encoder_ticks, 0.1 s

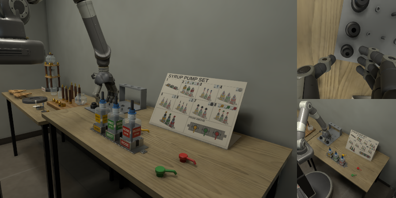R joints -41 51 -16 115 39 20 -38, 490 215 87, 5 1 -100, 93 36 5, 57, tips 0 -41 175, 30 40 178, 0 40 178, -30 40 178. Torso joints 923. Base. Camera 88 -882 381, 52 82 -23, 85 -53 3
1578,2629,1861,3351,2492,2279,1620,57,0,-41,175,30,40,178,0,40,178,-30,40,178,923,0,0,2048

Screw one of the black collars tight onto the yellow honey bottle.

1589,2640,1879,3346,2498,2257,1609,61,0,-43,176,30,42,178,0,42,178,-30,42,178,924,0,0,2048
